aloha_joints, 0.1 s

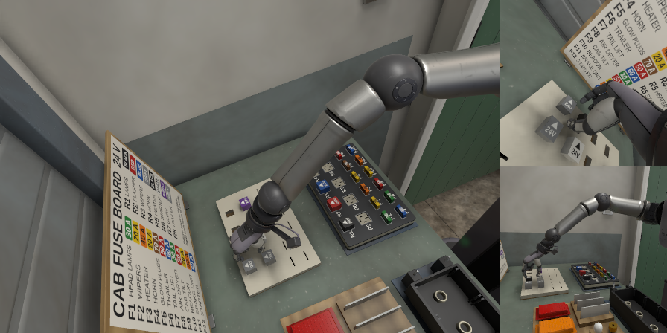R joints 105 15 15 58 -36 -13 15, 677 -196 76, 0 0 -100, 100 2 0, 23, tips 12 15 104, 12 64 105, 5 36 62, -9 34 55. Torso joints 825. Base. Camera 643 93 737, -7 -64 -77, -92 33 -19
[1.835, 0.259, 0.263, 1.017, -0.632, -0.232, 0.266, 0.28, 0.012, 0.015, 0.104, 0.012, 0.064, 0.105, 0.005, 0.036, 0.062, -0.009, 0.034, 0.055, 0.825, 0.000, 0.000, 0.000]

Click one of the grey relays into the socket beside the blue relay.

[1.748, 0.235, 0.322, 0.870, -0.620, -0.293, 0.232, 0.29, 0.012, 0.015, 0.104, 0.012, 0.064, 0.105, 0.005, 0.036, 0.062, -0.009, 0.034, 0.055, 0.825, 0.000, 0.000, 0.000]
